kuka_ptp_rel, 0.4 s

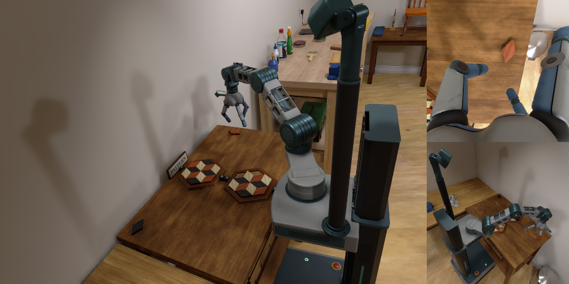R joints 71 -32 45 61 0 74 100, 503 -467 134, 0 0 -100, -75 -66 0, 62, tips 0 -40 158, 124 0 138, 0 41 158, -124 0 138. Torso joints 585. Base. Camera -68 921 968, 39 -74 -54, -91 -37 -16

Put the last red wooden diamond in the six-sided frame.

PTP_REL {A1 -4.55, A2 6.22, A3 8.79, A4 -8.89, A5 -0.06, A6 0.10, A7 -1.61}
GRIP(62.3)
